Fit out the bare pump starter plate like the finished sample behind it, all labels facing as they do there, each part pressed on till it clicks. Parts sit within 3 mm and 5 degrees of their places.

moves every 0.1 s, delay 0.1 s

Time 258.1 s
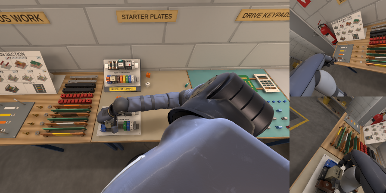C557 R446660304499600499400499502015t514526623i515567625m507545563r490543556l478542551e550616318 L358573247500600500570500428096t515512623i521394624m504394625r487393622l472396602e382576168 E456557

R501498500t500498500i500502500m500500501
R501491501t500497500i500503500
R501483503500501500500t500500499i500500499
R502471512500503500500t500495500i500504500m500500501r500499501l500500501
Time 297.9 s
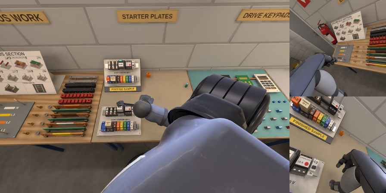C557 R499653328498600501520500598023t515520624i515573625m506543574r490540566l479539560e569624280 L358573247500600500570500428096t515512623i521394624m504394625r487393622l472396602e382576168 E456557

R544500530500509499500t501520495i502480495m500500497r500500497l500500498e527485503
R543500530500509499500t500504499i500496499m500501500r500500499l501500500e525485502
R542501530501508499500t499494501i499507501m500500501r500500501l500500501e523485501
R542501530501508499500m500500502e521485501
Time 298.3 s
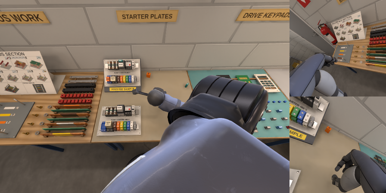C557 R517653340498600501532500595006t516532622i516562623m506544573r490540565l479539559e581617281 L358573247500600500570500428096t515512623i521394624m504394625r487393622l472396602e382576168 E456557

R542501530500508500500e518486501
R543501530500509500500e516487501
R543500530500509499500e513488502
R543500530500508499500e511489503
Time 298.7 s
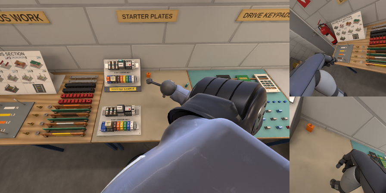C557 R535654353499600501544500590020t514522624i515571625m506543574r490540566l478539560e589611281 L358573247500600500570500428096t515512623i521394624m504394625r487393622l472396602e382576168 E456557

R542501529500508499500e510491504
R542501530500509499500e508493505
R542500530500509500500e506493507
R543500530500508500500e505493508
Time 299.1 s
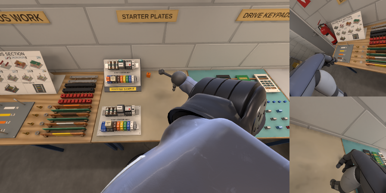C557 R553654366499600500555500584020t514522624i515571625m506543574r490540566l478539560e594607283 L358573247500600500570500428096t515512623i521394624m504394625r487393622l472396602e382576168 E456557

R543501530500508499500e504494510
R542502530500508499500e502494512
R541504529501508499500e501495513
R535513524501507499500e498499512
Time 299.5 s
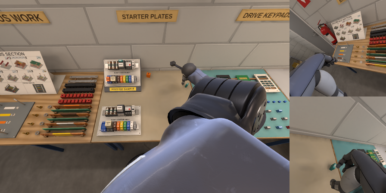C557 R571655379500600500564500577020t514522624i515571625m506543574r490540566l478539560e595604288 L358573247500600500570500428096t515512623i521394624m504394625r487393622l472396602e382576168 E456557

R527522519500506500500
R515525511500503500500
R506521504
R501512500
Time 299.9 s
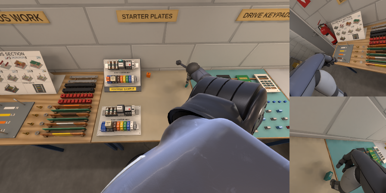C557 R581663386500600500569500573020t514522624i515571625m506543574r490540566l478539560e593605292 L358573247500600500570500428096t515512623i521394624m504394625r487393622l472396602e382576168 E456557

hold
hold
hold
R500507499
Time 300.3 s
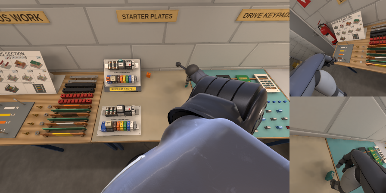C557 R581665386500600500569500573020t514522624i515571625m506543574r490540566l478539560e593606292 L358573247500600500570500428096t515512623i521394624m504394625r487393622l472396602e382576168 E456557

R499513500
R499514500
R500511500t501504500i500497500
R500510500t501505500i500496500
